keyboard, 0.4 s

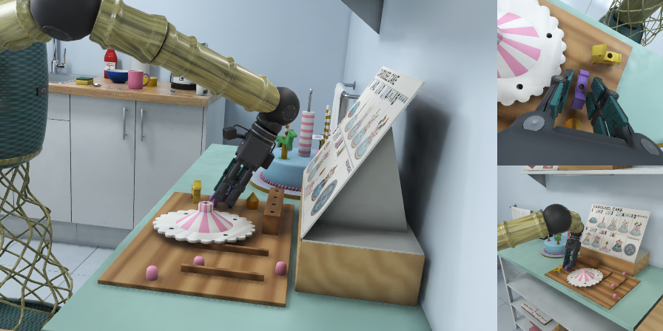R -23 358 1119, -45 89 -2, -4 0 100, 34. Base. Camera 1244, 2 25 97, 100 -8 0

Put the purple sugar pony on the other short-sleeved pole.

> f4 x34
